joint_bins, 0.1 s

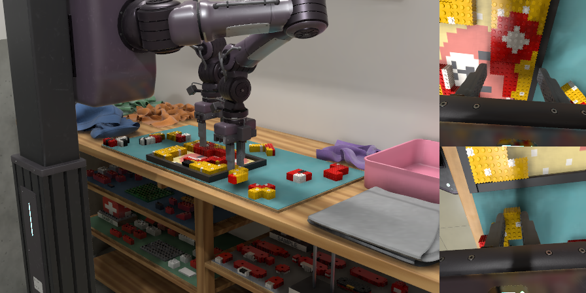R joints 99 45 -123 127 -64 -11 -101, 334 -172 56, 0 0 -100, 100 -2 0, 22. L joints 97 16 -117 96 -65 4 81, 447 43 64, 0 0 -100, 100 2 0, 76. Torso joints 721. Base. Camera -691 -1253 538, 64 72 -28, 74 -67 -2

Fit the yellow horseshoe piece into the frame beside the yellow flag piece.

130 127 133 128 124 133 145 0 127 136 130 129 125 127 141 176 127 128 128 128
